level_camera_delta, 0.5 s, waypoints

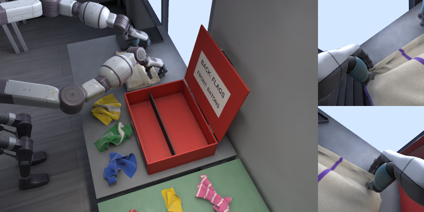R -24 1233 1235, 1 100 0, 94 -1 33, 36, tips 21 30 153, 30 85 155, 6 87 154. L -118 1235 1483, 0 100 1, -95 0 -32, 16, tips 23 -44 150, 29 -77 152, 6 -83 153. Base. Camera 1254, 0 78 63, 100 0 0

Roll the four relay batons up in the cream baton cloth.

R500502500500500500464t502528493i500479495m500488497 L500501500500500500501t499503502i500499501m500503501 B500500500
